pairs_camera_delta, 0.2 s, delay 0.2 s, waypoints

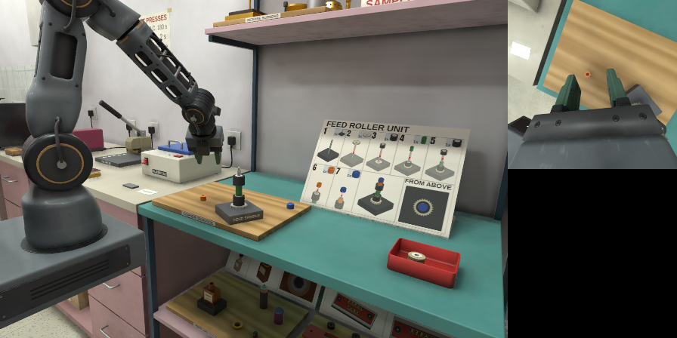R -132 -36 948, 3 64 77, 100 2 -6, 44. Base. Camera 1208, 2 -97 -23

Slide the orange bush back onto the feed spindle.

position x=-22 y=+68 z=+36 rotation rx=+0.1 ry=-0.6 rz=-0.1 | base forward=+0 left=+0 turn_left=+0.0
